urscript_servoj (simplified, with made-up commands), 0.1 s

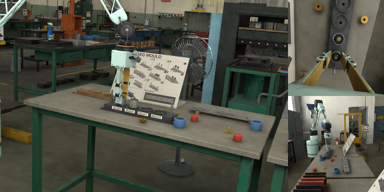R joints 57 35 111 0 35 -147, 420 -596 67, 0 0 -100, -100 0 0, 43. Torso joints 83. Base. Camera -1049 -1403 481, 88 41 -23, 44 -90 8
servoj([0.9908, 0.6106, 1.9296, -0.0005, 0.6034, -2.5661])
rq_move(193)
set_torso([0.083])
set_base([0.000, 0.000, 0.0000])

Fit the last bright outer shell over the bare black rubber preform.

rq_move(175)
